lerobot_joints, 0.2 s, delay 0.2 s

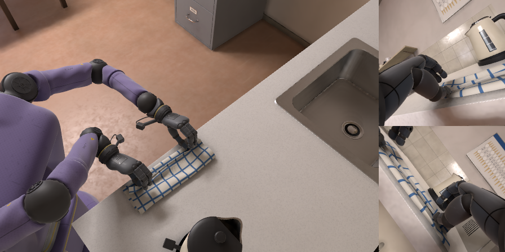R joints 131 -20 -118 92 65 -116 124, 536 22 31, 47 -51 -72, 70 -29 66, 22, tips 17 22 105, 26 60 106, 7 60 106. L joints 63 49 -49 105 37 -17 45, 664 165 32, 55 -59 -59, -62 19 -76, 22, tips 17 -22 106, 26 -59 107, 7 -59 107. Torso joints 193. Camera 683 -332 919, -2 54 -84, 100 6 2
{"right_j1.pos": 131.0, "right_j2.pos": -20.2, "right_j3.pos": -118.0, "right_j4.pos": 91.6, "right_j5.pos": 65.2, "right_j6.pos": -115.7, "right_j7.pos": 124.2, "right_grip.pos": 27, "right_thumb_x.pos": 16.8, "right_thumb_y.pos": 22.0, "right_thumb_z.pos": 105.3, "right_index_x.pos": 26.3, "right_index_y.pos": 59.8, "right_index_z.pos": 106.5, "right_middle_x.pos": 7.2, "right_middle_y.pos": 59.8, "right_middle_z.pos": 106.5, "left_j1.pos": 63.1, "left_j2.pos": 49.2, "left_j3.pos": -48.9, "left_j4.pos": 105.5, "left_j5.pos": 37.0, "left_j6.pos": -16.8, "left_j7.pos": 44.7, "left_grip.pos": 26, "left_thumb_x.pos": 17.0, "left_thumb_y.pos": -22.0, "left_thumb_z.pos": 105.7, "left_index_x.pos": 26.3, "left_index_y.pos": -59.4, "left_index_z.pos": 106.6, "left_middle_x.pos": 7.2, "left_middle_y.pos": -59.4, "left_middle_z.pos": 106.6, "t1.pos": 193.4}

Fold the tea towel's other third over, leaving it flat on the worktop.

{"right_j1.pos": 131.2, "right_j2.pos": -20.0, "right_j3.pos": -117.8, "right_j4.pos": 91.7, "right_j5.pos": 65.3, "right_j6.pos": -115.8, "right_j7.pos": 124.1, "right_grip.pos": 33, "right_thumb_x.pos": 16.3, "right_thumb_y.pos": 18.6, "right_thumb_z.pos": 105.6, "right_index_x.pos": 26.3, "right_index_y.pos": 61.3, "right_index_z.pos": 106.9, "right_middle_x.pos": 7.2, "right_middle_y.pos": 61.5, "right_middle_z.pos": 107.0, "left_j1.pos": 63.3, "left_j2.pos": 49.2, "left_j3.pos": -48.9, "left_j4.pos": 105.6, "left_j5.pos": 37.2, "left_j6.pos": -16.9, "left_j7.pos": 44.7, "left_grip.pos": 33, "left_thumb_x.pos": 17.2, "left_thumb_y.pos": -18.8, "left_thumb_z.pos": 105.1, "left_index_x.pos": 26.3, "left_index_y.pos": -61.9, "left_index_z.pos": 107.1, "left_middle_x.pos": 7.2, "left_middle_y.pos": -61.5, "left_middle_z.pos": 106.1, "t1.pos": 193.4}
